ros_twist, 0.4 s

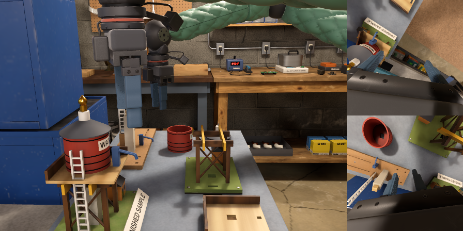R 702 -612 196, 0 1 -100, -26 97 1, 38. L 858 -160 298, 0 0 -100, 0 100 0, 110. Base. Camera 922 327 416, -26 -93 -26, -96 28 -2

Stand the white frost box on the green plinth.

right_twist: {linear: {x: 0.096, y: -0.125, z: 0.015}, angular: {x: -0.01, y: 0.00, z: -0.71}}
right_gripper: {position: 0.038}
left_twist: {linear: {x: 0.000, y: 0.000, z: 0.000}, angular: {x: 0.00, y: 0.00, z: 0.00}}
left_gripper: {position: 0.110}
cmd_vel: {linear: {x: 0.000, y: 0.000}, angular: {z: 0.000}}
